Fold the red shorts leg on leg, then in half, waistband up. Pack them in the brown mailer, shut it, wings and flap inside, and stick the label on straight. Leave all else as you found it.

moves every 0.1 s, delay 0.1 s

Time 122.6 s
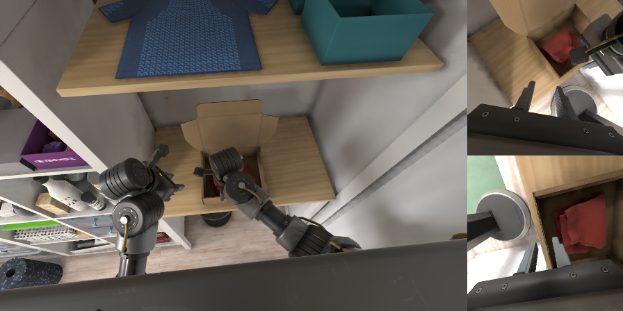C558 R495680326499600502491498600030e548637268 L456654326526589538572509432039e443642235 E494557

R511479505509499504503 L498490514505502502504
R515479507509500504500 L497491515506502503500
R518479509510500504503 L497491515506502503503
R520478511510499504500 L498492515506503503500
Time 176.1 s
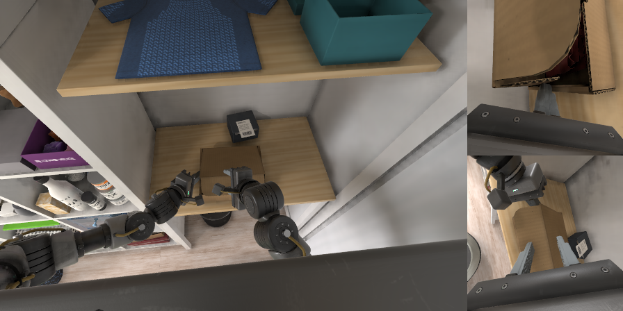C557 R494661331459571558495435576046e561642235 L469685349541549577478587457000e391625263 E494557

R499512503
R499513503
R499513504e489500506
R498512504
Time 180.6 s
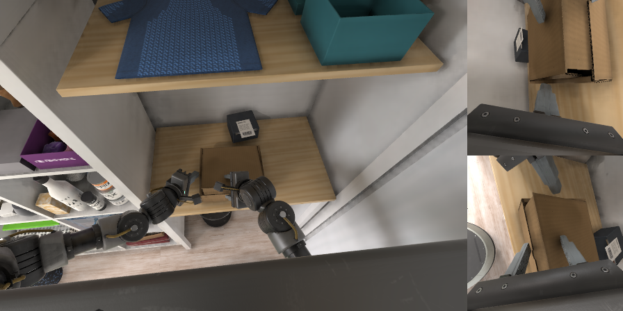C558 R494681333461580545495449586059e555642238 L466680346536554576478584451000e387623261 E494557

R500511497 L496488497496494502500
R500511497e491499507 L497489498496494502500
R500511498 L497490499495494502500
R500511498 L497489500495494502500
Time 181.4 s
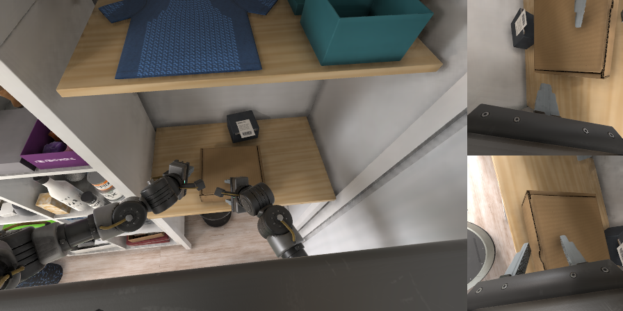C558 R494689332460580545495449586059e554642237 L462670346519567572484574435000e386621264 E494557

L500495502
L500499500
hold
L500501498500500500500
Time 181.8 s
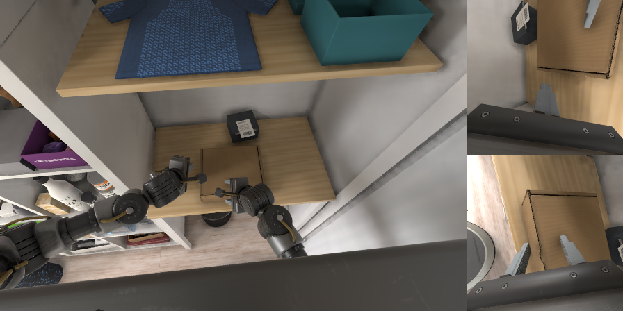C558 R494689332460580545495449586059e555642237 L462668348515569571486572432000e387620267 E494557

L501501498
hold
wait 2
L501502498
hold
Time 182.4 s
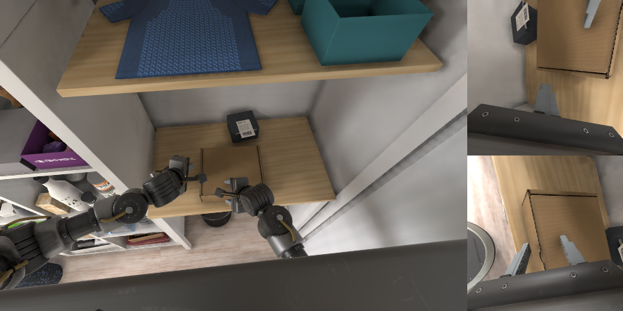C558 R494689332460580545495449586059e555642237 L462668348515569570486572432000e387621267 E494557

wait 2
R500503499
R500504499
R500504499
R500504499
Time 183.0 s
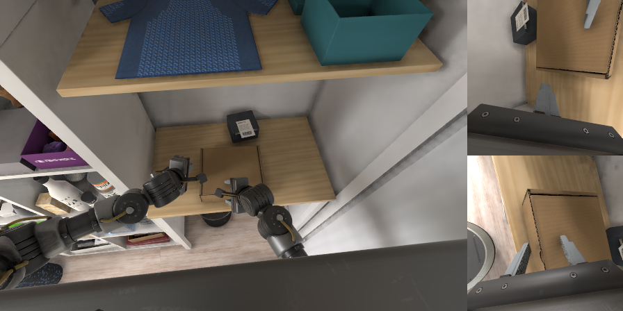C558 R494690332460580545495449586059e555642237 L462668348515569570486572432000e387621267 E494557

R500504499
R500504500
hold
R500505499
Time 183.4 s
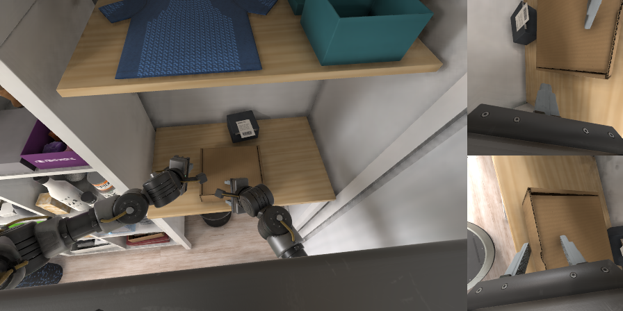C558 R494690332460580545495449586059e555642237 L462668348515569570486572432000e387621267 E494557

R500505499499500500500
hold
hold
hold
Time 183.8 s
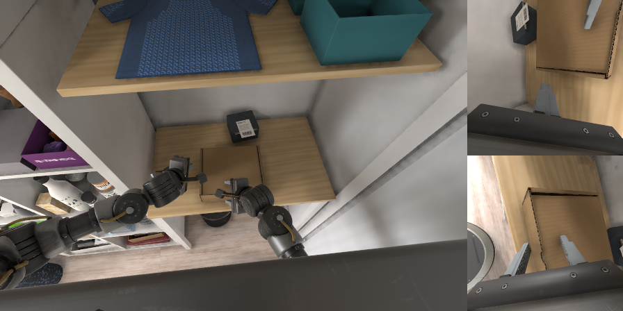C557 R494691333460580546495448586060e555642237 L462668348515569570486572432000e387621267 E494557

hold
R499506499
R498506499
R495506499
R491506498
R487506498
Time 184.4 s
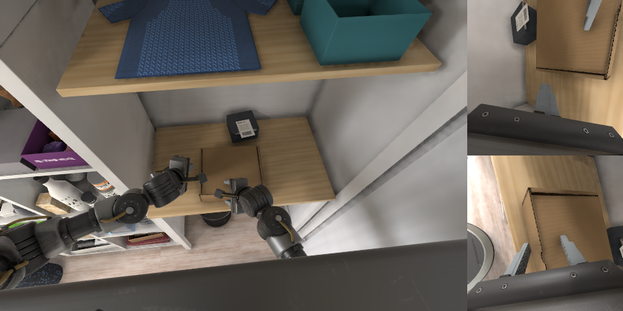C557 R493691333460579546495448585060e554642237 L462668348515569571486572432000e387621267 E494557

R484506497
R482506496
R481506495
R481506495
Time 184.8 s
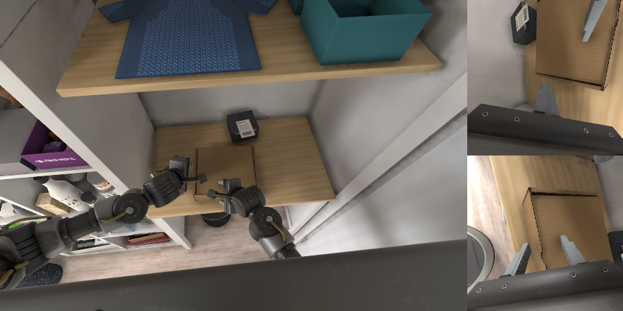C557 R487691332460579546496448585060e552642239 L462668348515569570486572432000e387621267 E494557

R481506496
R481506496
R483506496
R486506496
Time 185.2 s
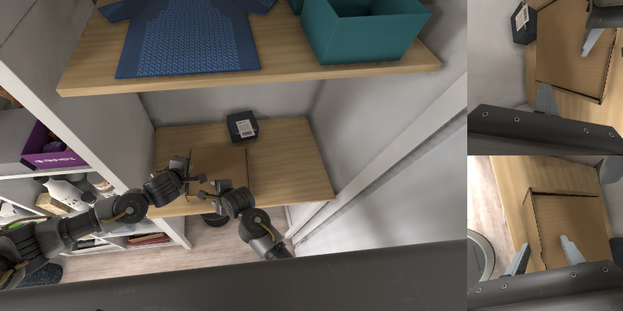C557 R480691332460579546496448585060e549642241 L462668348515569570486572432000e387621267 E494557

R489506496
R492506497
hold
hold
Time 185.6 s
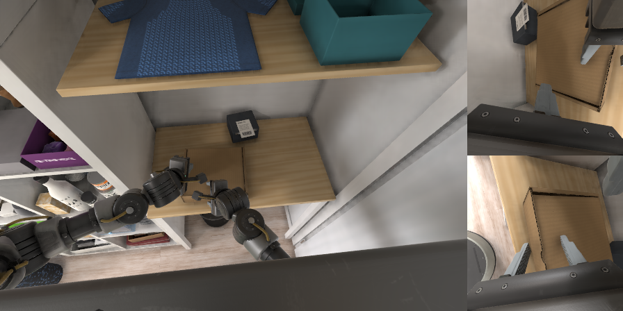C557 R477691331460579546496448585060e547641242 L462668348515569570486572432000e387621267 E494557

R497506498
hold
R497504497498499499495
R497496497
R498486496
R500475498502500500500
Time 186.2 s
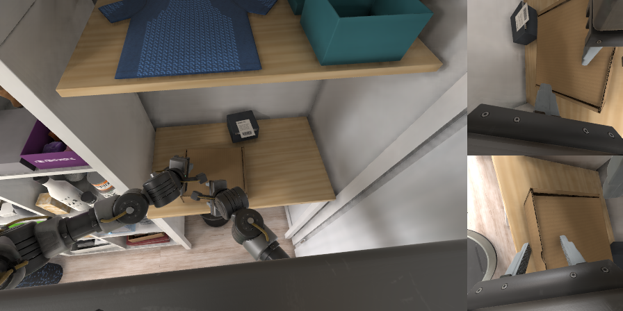C558 R477689330461580545495449586055e548641242 L462668348515569570486572432000e387621267 E494557

R502470499504500500495
R505467500506500500500
R506468501506499501495e503500508 L501501498
R506472502505499500500e501500508
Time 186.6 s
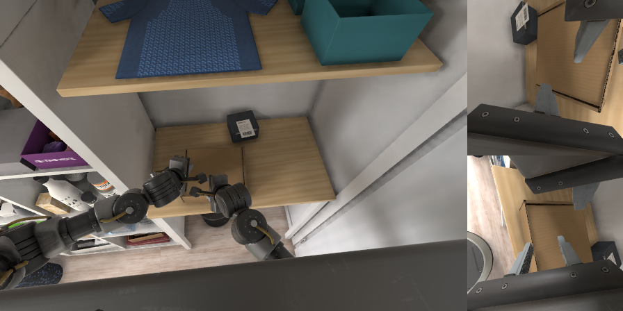C558 R478676331460577550495444583045e551642243 L462668348515569570486572432000e387621267 E494557

R505477503504500500495
R503488501
R500496499501500500495
hold
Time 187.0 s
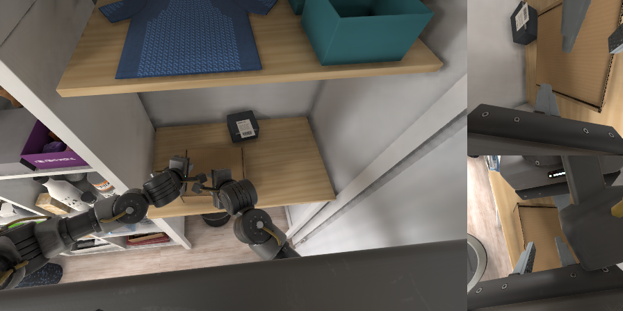C558 R481668332460575553495440580035e555642244 L462668348515569570486572432000e387621267 E494557

R499500499501500500495
R499500499
hold
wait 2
R499499498
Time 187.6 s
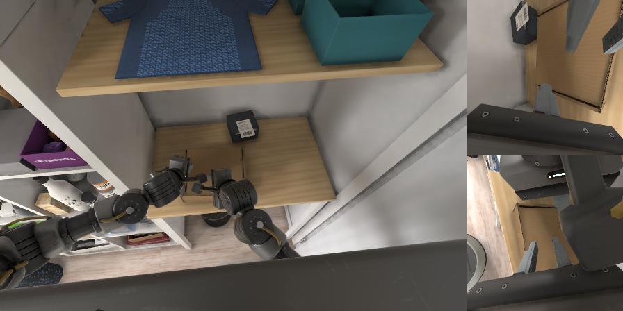C558 R480668332460574553495440580030e555642244 L462668348515569570486572432000e387621267 E494557

R499498497
hold
hold
hold
R500500500
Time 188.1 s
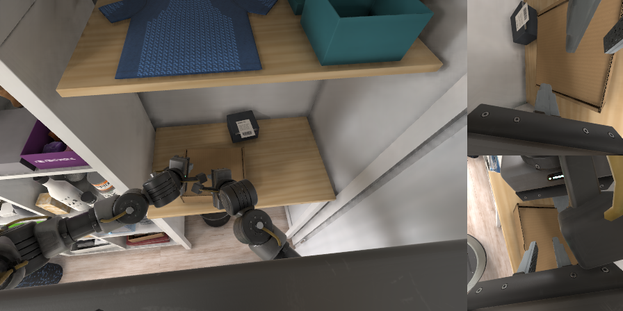C558 R480668332460574553495440580030e555642245 L462668348515569570486572432000e387621267 E494557

R502501506503500499500
R506503516506500499500e494499507
R511505527510500499500e494499507
R516506536514500498500e496499510
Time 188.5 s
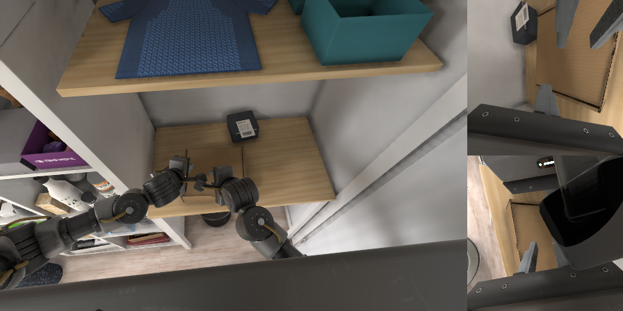C558 R482669337460571558494435576030e555642245 L462668348515569570486572432000e387621267 E494557

R521506543517499498500e500499515
R526506547519498498500e502499517
R530506548521498498500e504498519
R533505545521498499500e505498520
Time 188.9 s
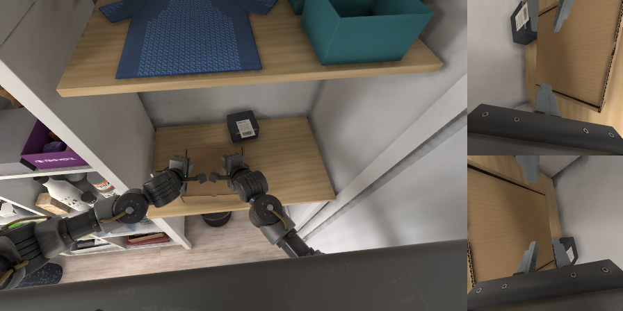C558 R492671356461556573490419557030e556642247 L462668348515569570486572432000e388621267 E494557

R535503540521497501500e505498521
R536501534521497502500e506498521
R536499526519498503500e506498521
R535497520517500504500e505497520
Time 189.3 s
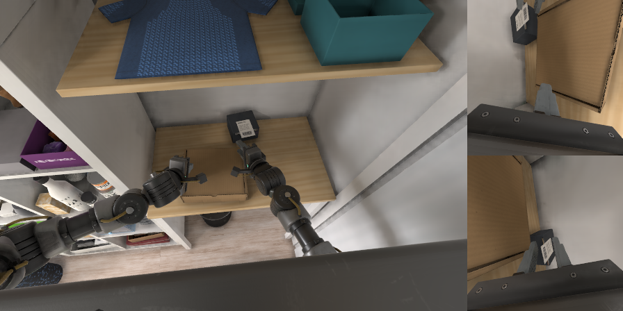C558 R507673373458532585490405530030e559642251 L462668348515569570486572432000e387621267 E494557

R532495514515500505500e504497520
R527495509513500505500e503497519
R522496505510501504500e503498517
R516496502507501503500e502497516
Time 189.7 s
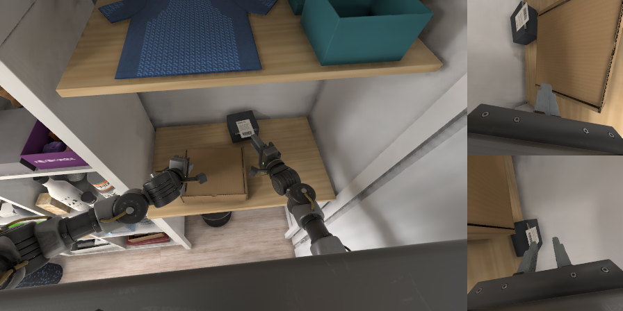C558 R520671379456511589496401510030e562641255 L462668348515569570486572432000e387621267 E494557

R509498500504501502500
hold
hold
R499499499
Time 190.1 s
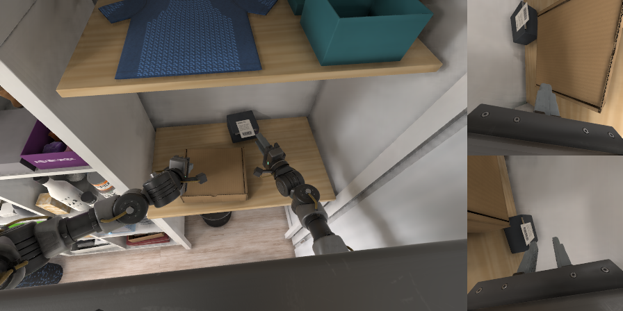C558 R523670379457505590499400505030e563641255 L462668348515569570486572432000e387621267 E494557

R499501499
R500505499e499503513 L501500498e503504506
R500510498e499509512 Le502509506
R500514498e499513512 Le502514505
R499516499e499515512 Le502516504
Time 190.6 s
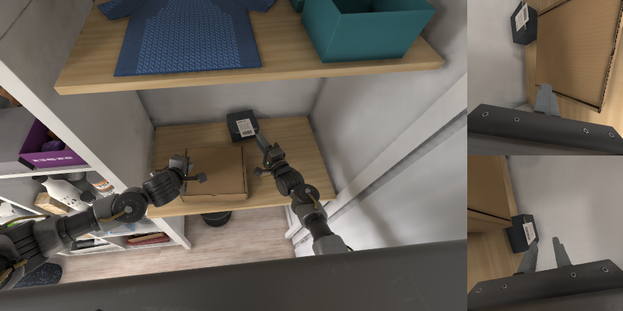C558 R523670379457505590499400505030e562641256 L462666348515569570486572432000e387620268 E494557

R499517499e499516513 Le503518504
R500517499e499516512 Le505520503
R500516498e498515512 L501501498e506519503
R500513498e498511512 L501502498e507517502
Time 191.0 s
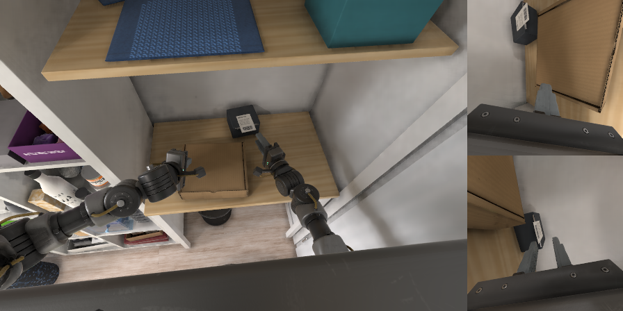C558 R523670380457505590499400505030e563641256 L462658348515569570486572432000e386619268 E494557

R500510498e499507513 Le508513502
Re499503513
hold
hold
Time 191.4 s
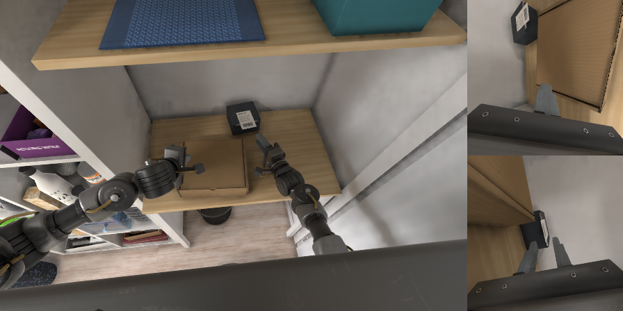C558 R523670379457505590499400505030e563641256 L462654348515569570486572432000e386619268 E494557

hold
R498502503
R496502507501500500497
R494502510
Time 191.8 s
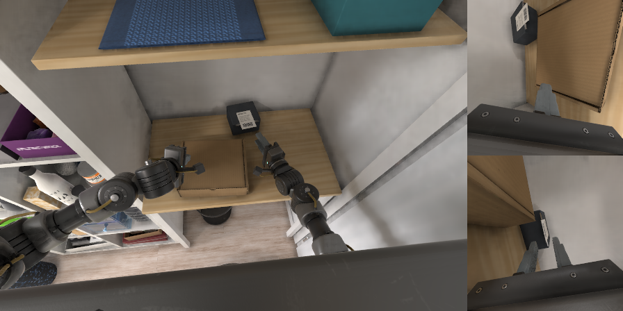C558 R522670381457504590499400504029e562641258 L462654348515569570486572432000e386619268 E494557

R493503511
R493502513501500500500
R492502514501500500497
R492501514
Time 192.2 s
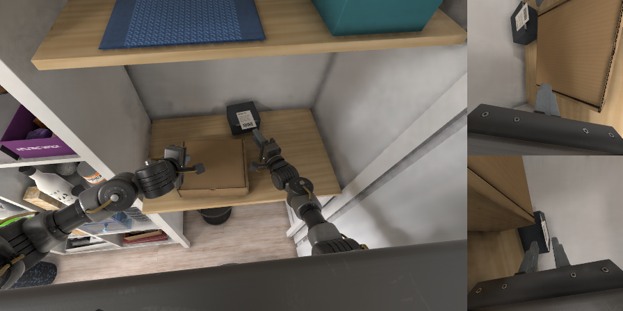C558 R520671386457503590499400503024e561640263 L462654348515569570486572432000e386619268 E494557

R492501514501500500497
R493501514
R494501512500500500500
R494500510
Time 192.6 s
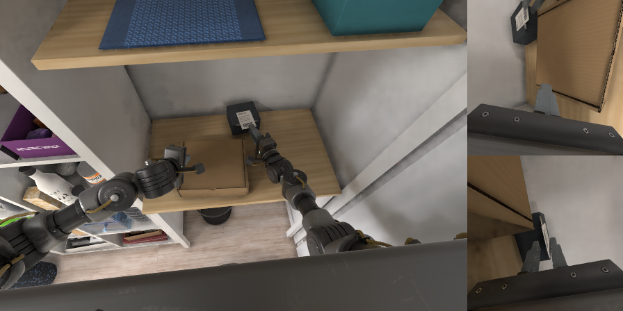C558 R517672393457502590499400502021e558637272 L462654348515569570486572432000e386619268 E494557

R495499507
R497499503
hold
hold
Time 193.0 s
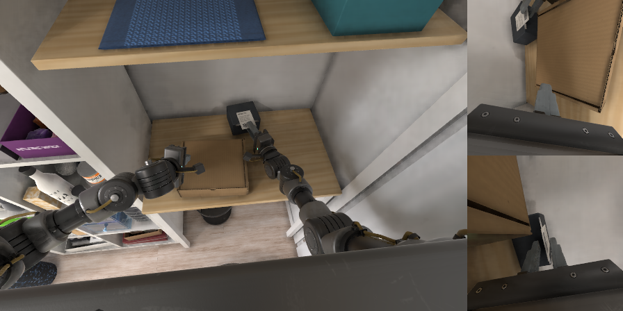C558 R515672396457502590499400502021e557635277 L462654348515569570486572432000e386619268 E494557

hold
R500499498500500500494
hold
hold
R500499498500500500495
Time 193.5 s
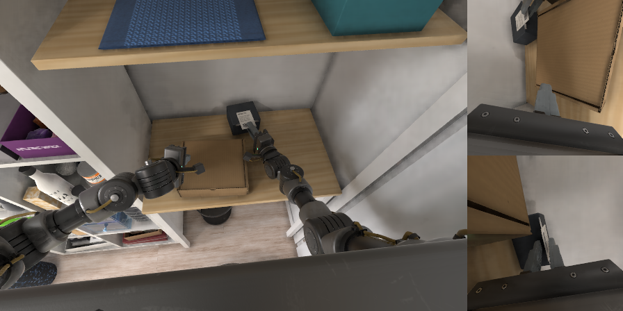C558 R515672396457503590499400502015e557635277 L462654348515569570486572432000e386619268 E494557

hold
R500499498500500500497
hold
R500499498500500500497
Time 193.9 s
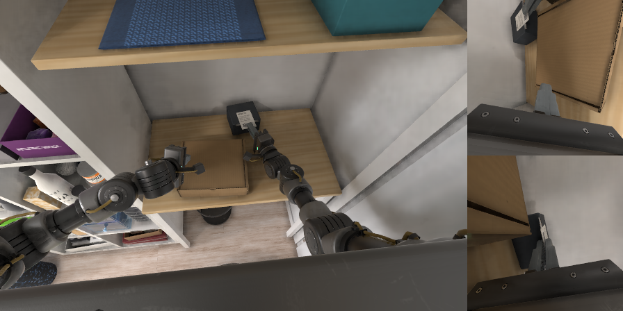C558 R515672396457503590499400502004e557635277 L462654348515569570486572432000e386619268 E494557

hold
hold
hold
hold
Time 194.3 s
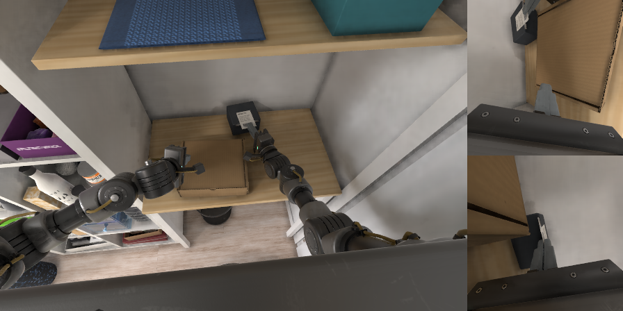C558 R515671397457502590499400502000e557635277 L462654348515569570486572432000e386619268 E494557

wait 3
R499499498
R499497498
R499495498
R500494497
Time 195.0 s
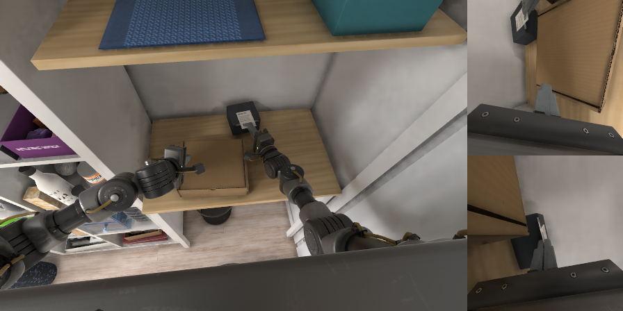C558 R515671396457503590499400503000e557635276 L462654348515569570486572432000e386619268 E494557

R500493497
R500493497
R500494497
R501495496
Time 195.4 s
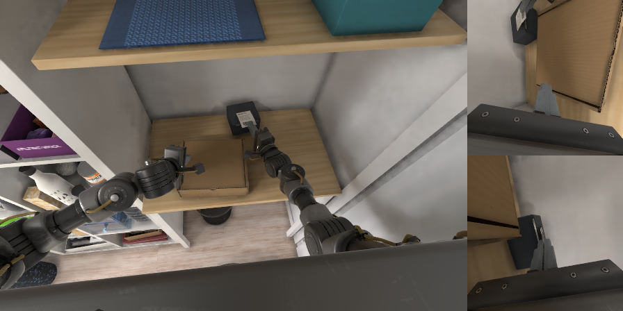C558 R515668396457503590499400503000e557636275 L462654348515569570486572432000e386619268 E494557

R501495495
R501494495
R501494495
R501495495
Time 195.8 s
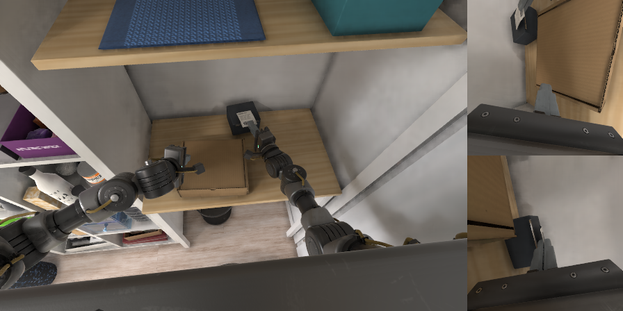C558 R516666395457503590499400503000e558637272 L462654348515569570486572432000e386619268 E494557

R501496495
R501495495
R500495495
R500497496
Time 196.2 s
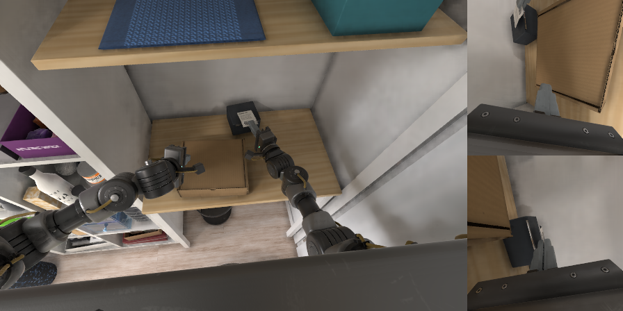C558 R516664393457503590499400503000e558638270 L462654348515569570486572432000e386619268 E494557

hold
hold
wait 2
Re511495516
Re519495518
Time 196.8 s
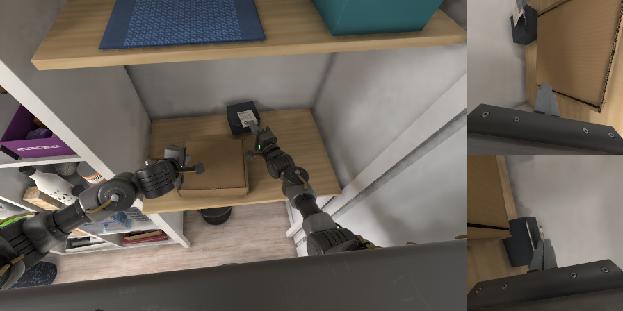C558 R516664393457503590499400503000e558638269 L462654348515569570486572432000e386619268 E494557

R501500499e519494519 L501502498
Re515493520
Re513492520
Re512491521
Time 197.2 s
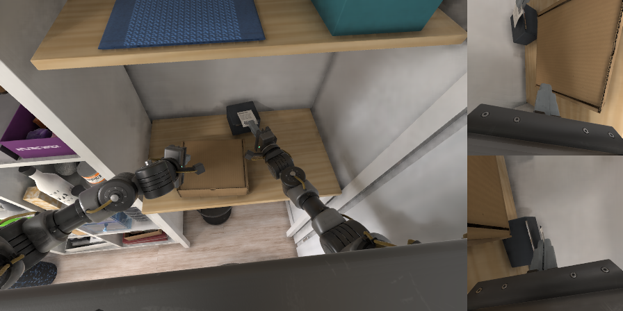C558 R516664393457503590499400503000e567637272 L462654348515569570486572432000e386619268 E494557

Re511491521
R501495493
R501491486499501500500
R501488479499502500500
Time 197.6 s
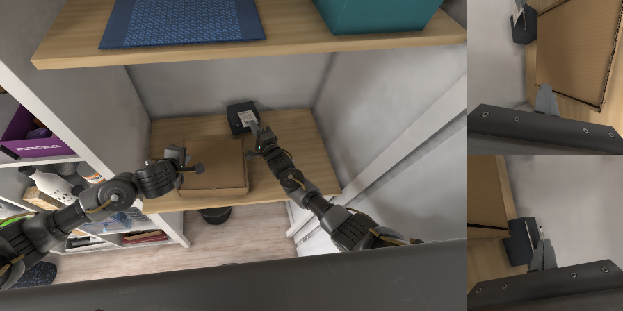C558 R516662390458503591499400503000e575636272 L462654348515569570486572432000e386619268 E494557

R501486476499502500500
R500488473498502500500
R497491471498503500500
R492494468498504499500
